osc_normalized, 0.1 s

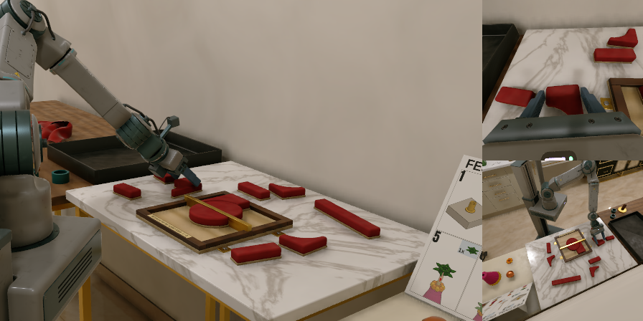R 637 -205 35, 58 -47 -67, -62 -78 0, 71. Base. Camera -892 -479 515, 96 8 -27, 9 -100 4

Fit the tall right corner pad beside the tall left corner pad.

[0.000, 0.000, 0.022, 0.000, 0.000, 0.000, -0.22, 0.000, 0.000, 0.000]
